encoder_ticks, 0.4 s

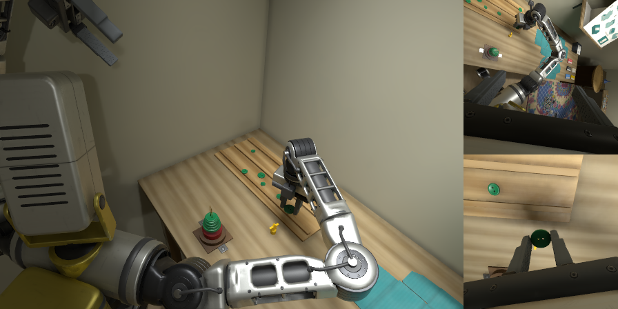R joints 131 74 -119 105 -77 98 50, 390 -382 99, 0 0 -100, -35 -94 0, 32. L joints 157 7 -77 39 -25 102 -134, 226 -44 581, 1 -71 -70, -54 -60 59, 110. Torso joints 230. Base. Camera -180 -378 754, 73 22 -64, 29 -96 0
3541,2888,699,3241,1172,3164,2615,32,3837,2123,1175,2493,1759,3214,522,110,230,0,0,2048

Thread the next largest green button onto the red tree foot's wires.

3579,2823,767,3365,1282,3192,2856,26,3837,2124,1174,2494,1759,3213,522,110,230,0,0,2048
